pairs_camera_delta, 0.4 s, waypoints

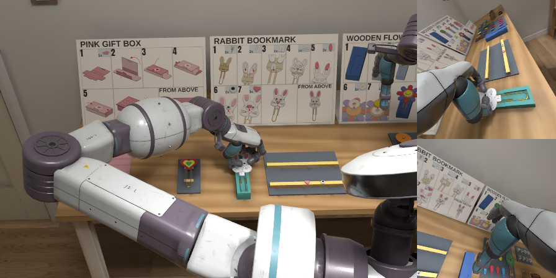R 469 -140 1254, 1 73 68, 17 -67 72, 119, tips 21 -14 152, 30 130 154, 6 130 155. L 109 77 1412, 1 73 68, -93 26 -27, 4, tips 24 -41 133, 27 -75 135, 9 -56 79. Base. Camera 1049, -1 -73 -68

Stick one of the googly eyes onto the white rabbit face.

L: position x=-4 y=-4 z=-7 rotation rx=+0.0 ry=+0.3 rz=+0.4 grip=+1 thumb thumb_x=+0 thumb_y=+0 thumb_z=+0 index index_x=-1 index_y=-1 index_z=+0 middle middle_x=+0 middle_y=+0 middle_z=+2 | base forward=+0 left=+0 turn_left=+0.0
